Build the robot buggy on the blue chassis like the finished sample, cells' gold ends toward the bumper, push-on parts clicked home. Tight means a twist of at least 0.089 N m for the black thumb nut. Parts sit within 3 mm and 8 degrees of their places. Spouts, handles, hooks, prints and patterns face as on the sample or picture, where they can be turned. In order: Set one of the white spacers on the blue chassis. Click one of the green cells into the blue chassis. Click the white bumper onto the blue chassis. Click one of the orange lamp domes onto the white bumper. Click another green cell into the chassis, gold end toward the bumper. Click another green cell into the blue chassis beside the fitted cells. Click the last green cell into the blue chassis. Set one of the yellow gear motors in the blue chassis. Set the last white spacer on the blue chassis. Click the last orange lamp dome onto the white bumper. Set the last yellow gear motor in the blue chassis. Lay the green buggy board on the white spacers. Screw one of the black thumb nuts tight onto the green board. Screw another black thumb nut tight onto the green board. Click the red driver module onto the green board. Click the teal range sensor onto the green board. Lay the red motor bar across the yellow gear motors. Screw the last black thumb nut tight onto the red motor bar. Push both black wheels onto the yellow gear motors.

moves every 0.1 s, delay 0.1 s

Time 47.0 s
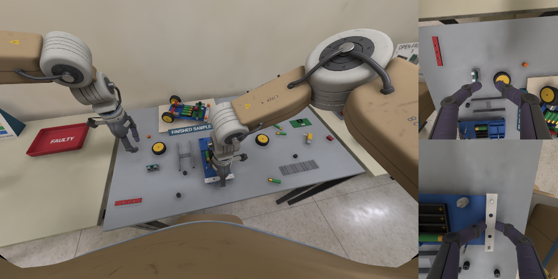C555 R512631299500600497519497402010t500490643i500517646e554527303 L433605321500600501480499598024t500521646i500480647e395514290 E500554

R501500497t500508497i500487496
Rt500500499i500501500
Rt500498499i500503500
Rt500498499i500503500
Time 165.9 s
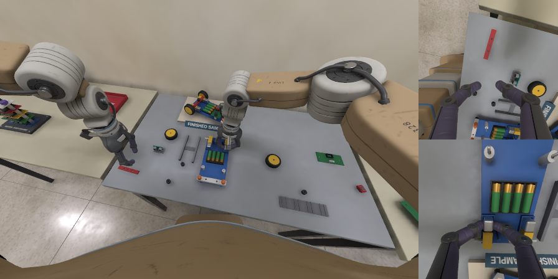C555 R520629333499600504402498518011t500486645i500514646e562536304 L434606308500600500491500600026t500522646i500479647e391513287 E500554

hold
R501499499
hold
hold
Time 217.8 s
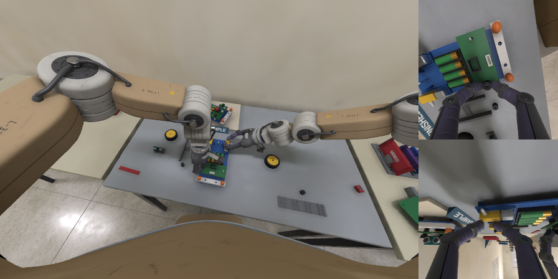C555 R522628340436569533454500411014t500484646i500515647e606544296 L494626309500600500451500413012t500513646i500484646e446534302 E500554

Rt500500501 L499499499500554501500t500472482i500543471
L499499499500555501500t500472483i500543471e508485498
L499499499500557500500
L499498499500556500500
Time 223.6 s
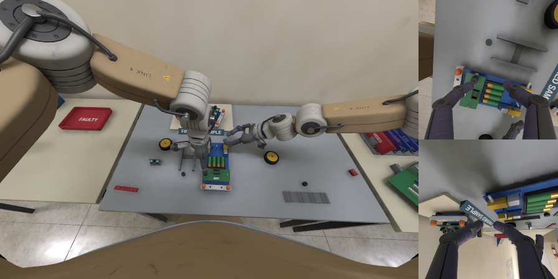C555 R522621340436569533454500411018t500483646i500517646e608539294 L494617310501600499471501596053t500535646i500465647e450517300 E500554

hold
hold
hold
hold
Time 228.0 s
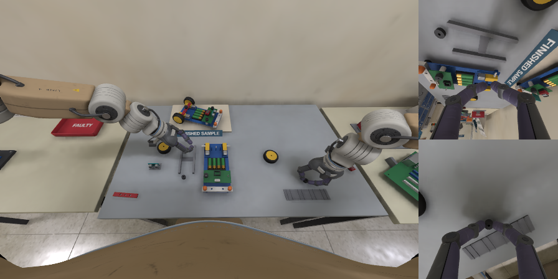C555 R598632299500600500585500447011t500488645i500515646e633532272 L486618330559578519469501595010t500515645i500488645e400536296 E500554

R461479500500480500500t500519491i500471485 L525509508504500489500
R455484500500471500500 L517508506503500493500e510516502
R455489499499465500500 L512507504502500496500e511510503
R455491500499461500500 L510507503501500497500
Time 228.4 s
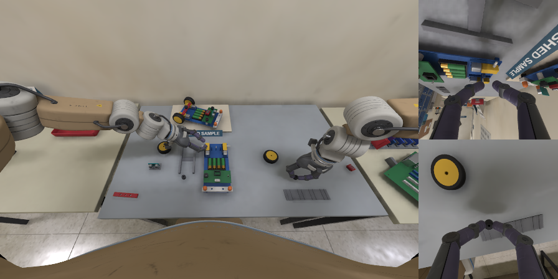C555 R582626299500600500598500479010t500488645i500514645e627530280 L495621333567571521470500595013t500515646i500485647e403543296 E500554

R456492500500461500500 L508509502
R456493500500461500500e461493528 L505510501
R456493500500462501500e460492524 L502510500
R456492500500461501500 L500508499
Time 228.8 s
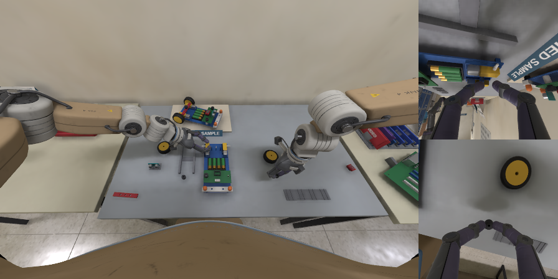C555 R560623299500600500589500545010t500488645i500514645e605526296 L498627334568570521470500595013t500515646i500485647e408548297 E500554

R457492499500461500500 L499504499
R456493500500461500500 L499502498
R456493500500462501500
R457492500500462501500 L500502498t500501500
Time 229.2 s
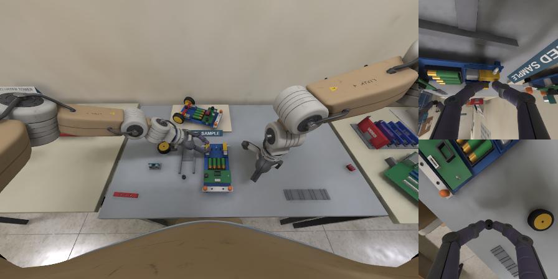C555 R543620300501600500555500584010t500488645i500514645e591524302 L498627335569569522470500595013t500515646i500485647e408548297 E500554

R457493500500463501500
R459496500500471501500
R465500500500482500500 Lt500502501
R477506499500491500500
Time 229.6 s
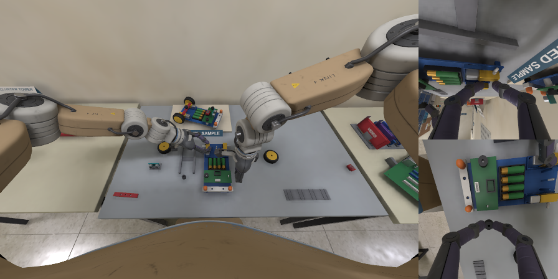C555 R525619300500600499509501600010t500488645i500514645e573523304 L498627335569569522470500595013t500515645i500485647e408549297 E500554

R489510499500497501500
R496507499
hold
Lt500502501
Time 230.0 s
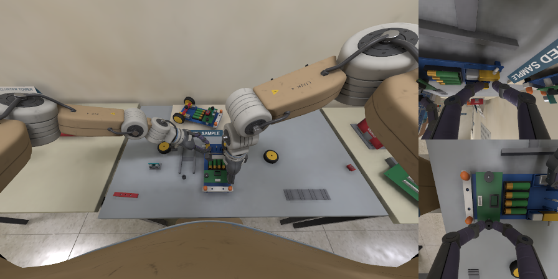C555 R520622300500600499504501600010t500488645i500514645e566525304 L498627335569569522470500595013t500515646i500485647e408549297 E500554

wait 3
R501499500
R502499500
Lt500503502
hold
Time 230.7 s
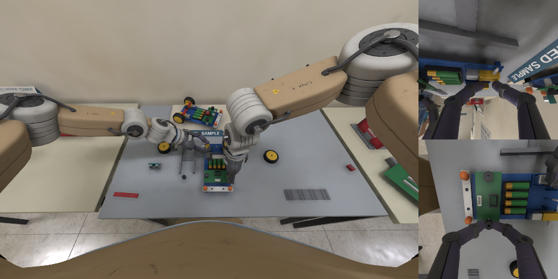C555 R520622300500600499504501600010t500488645i500514645e567525304 L498627335569569522470500595013t500515646i500485647e408549297 E500554

hold
hold
R501500499501500500500 Lt500503501
R500501499
R500502498501500499500
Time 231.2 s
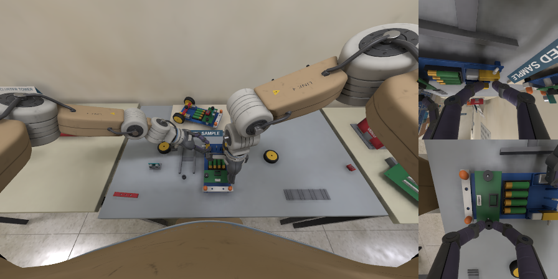C555 R520622300500600500504500600010t500488645i500514645e566526304 L498627335569569522470500595013t500515646i500485647e408548297 E500554

R500503498
R501503499
R501503499 Lt500504501
R501503499
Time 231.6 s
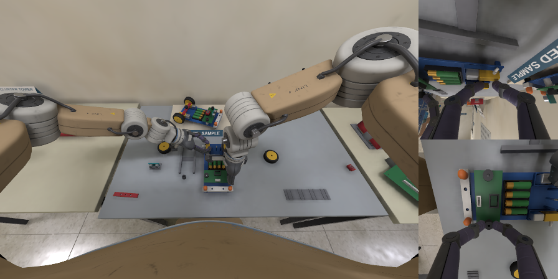C555 R520624300500600501504499600010t500488645i500514645e565527304 L498627335569569522470500595013t500515646i500485647e408549297 E500554

R501503499
R501502499
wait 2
R500500499t500518492i500473487
R500500499500504500500t500517492i500474487 L499503498
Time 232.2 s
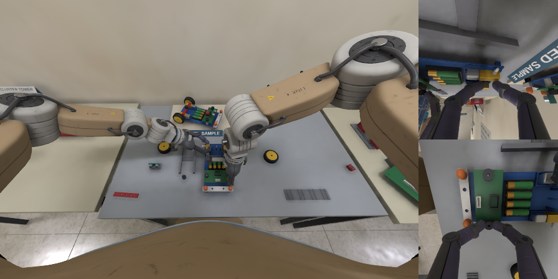C555 R520625300500600501504499600010t500488645i500514645e565528304 L498627335569569522470500595014t500516646i500485647e408549297 E500554

R501500499500523500500t500516493i500475488
R501501500501543501500t500515493i500476489
R500501500501552500500i500477489
R501500500500554500500
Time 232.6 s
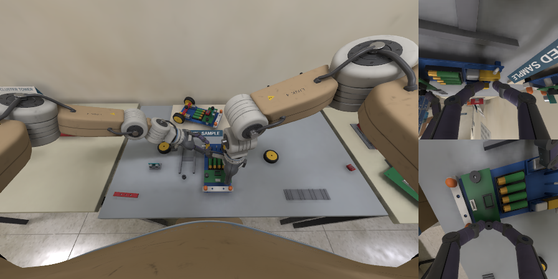C555 R520625300500600501537499593010t500488645i500514645e566530305 L498627335569569522470500595014t500516646i500485647e408549297 E500554

R501500500500554500500e500501500
R501501500500555500500t500514494e498498500 L500503499
R501501500501555500500i500478490
R502500500501555500500e501501500
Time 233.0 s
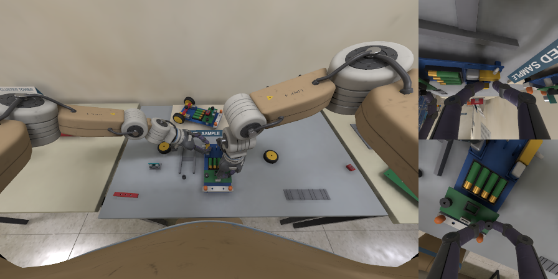C555 R520626300501600500593499538010t500488645i500514645e566531305 L498628335569569522470500595014t500516646i500485647e408549297 E500554

R502500500500555500500
R502501500500555500500e501500500
R502501500500555500500e500497500
R502500499500554500500
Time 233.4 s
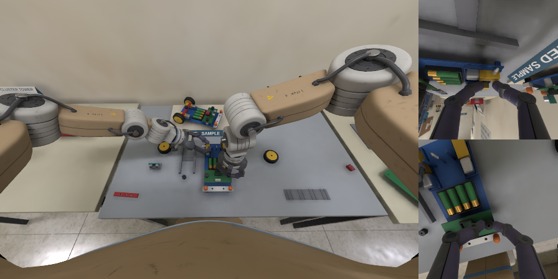C555 R520626301501600500586499449010t500487645i500514645e566531305 L498627335569569522470500595013t500515646i500485647e408549297 E500554

R503500499500556500500e502502501
R503501499500556500500
R502501498500554500500e500503501
R502501498500554500500e498498501
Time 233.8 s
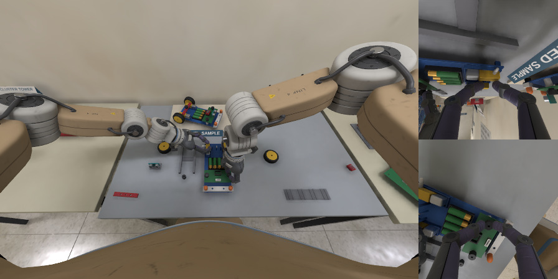C555 R521625301500600499531499405010t500487645i500514645e567531305 L498627335569569522470500595013t500515646i500485647e408549297 E500554

R502501498500554500500
R502501498500554500500e500503501
R502501498500555500500e499501501
R501501497500554500500 Lt500504502
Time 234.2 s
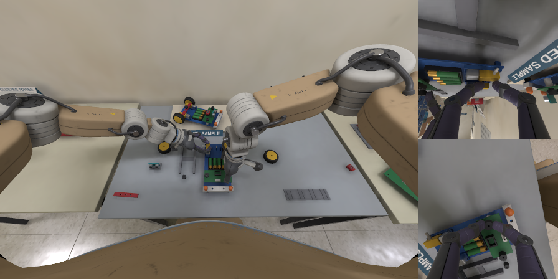C555 R521626300500600499451499413010t500487645i500514645e568531305 L498627335569569522470500595013t500515646i500485647e408549297 E500554

R501501497500554500500e500501500
R501501498500554500500
R501501498500554500500e501503500
R500501497500554500500e498500500
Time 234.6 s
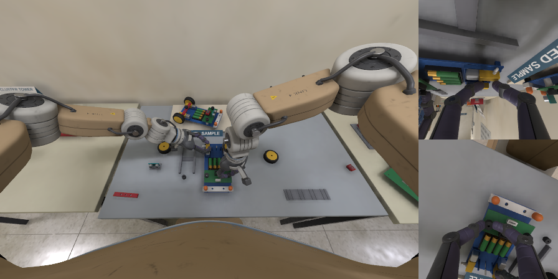C555 R521626300500600500403500476010t500487645i500514645e568532305 L498628335569569522470500595013t500515646i500485647e408549297 E500554

R500501498500555500500
R500501498500554501500e502504500
R500501498500555501500e500499500
R500501498500551500500t500511495i500483493
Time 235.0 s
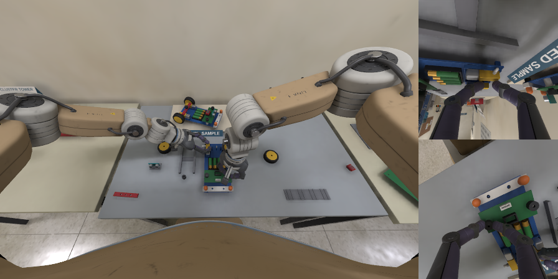C555 R521626300500600501416499554010t500487645i500514645e568532305 L498628335569569522470500595013t500515646i500485647e408549297 E500554

R500500498500532500500t500504499i500494498
Rt500499500i500501500
Rt500497500i500503500
Rt500496500i500503500
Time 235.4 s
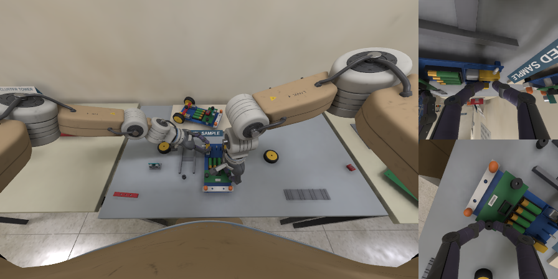C555 R521625300500600501451499587013t500486646i500516646e568533305 L498627335569569522470500595013t500515646i500485647e408549297 E500554

hold
Rt500498500 Lt500505502
Rt500498500
Rt500497500
Ri500501501
R501497500500499500500
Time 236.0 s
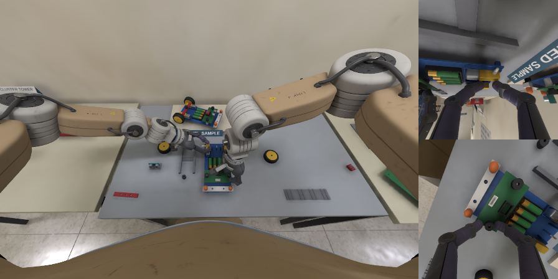C555 R521626300500600501451499587021t500481646i500519646e568533305 L498627335569569522470500595013t500515646i500485647e408549297 E500554

R501494500500494500500i500501501
R502492500499485499500t500499500i500501500
R502491499499467499500e498488501
R501492500500451500500e497483499
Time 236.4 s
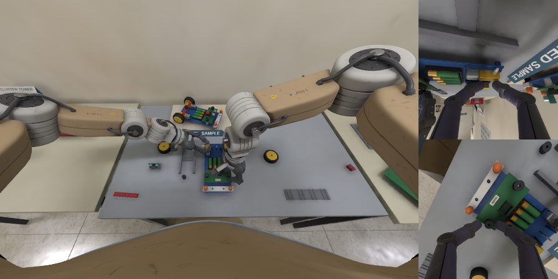C555 R521624300500600500441500581023t500480646i500520647e568531305 L498627335569569522470500595013t500515646i500485647e408549297 E500554

R501495499500445500500
R501498499500443500500
R501499500500442500500
R500499500500443500500e494490498
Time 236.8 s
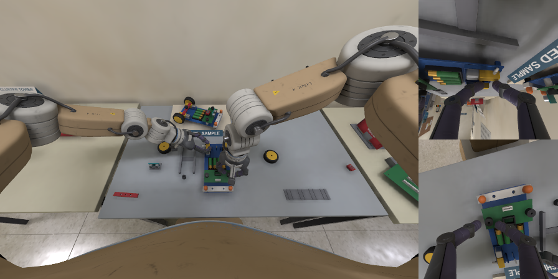C555 R521622300500600500401500514024t500479646i500520646e566526304 L498627335569569522470500595013t500515646i500485647e408549297 E500554

R500499500499443500500 Lt500504501
R501499500499442500500
R501499499500443500500e495489498
R500499499500443500500
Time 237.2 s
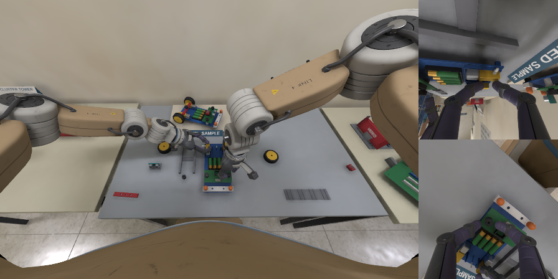C555 R521622300500600500434500425024t500479646i500520646e564520303 L498627335569569522470500595013t500515646i500485647e408549297 E500554

R500499499500443500500
R500499499500442500500
R500499499500443500500e491488496
R500498499500442500500
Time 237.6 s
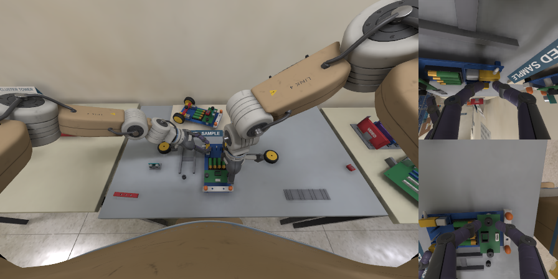C555 R521623300501600500503500400024t500479646i500520646e562517303 L498628335569569522470500595013t500516646i500485647e408549297 E500554

R500498499500444500500 L499503498
R500499499500442500500e496495498
R500499499500442500500e500499500
R501499498500443500500
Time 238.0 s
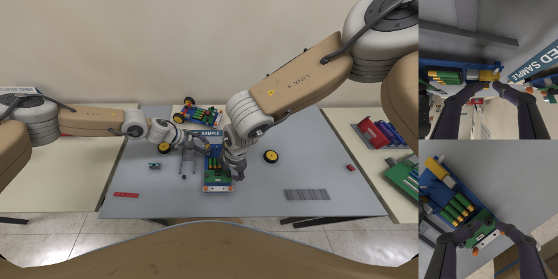C555 R520622300501600500585500448024t500479646i500520646e558513301 L498627335569569522470500595014t500516646i500485647e408549297 E500554

R501499498500443500500e500500500
R500499499499442500500
R501499499499443500500e502502501 Lt500503502
R501499499500442500500
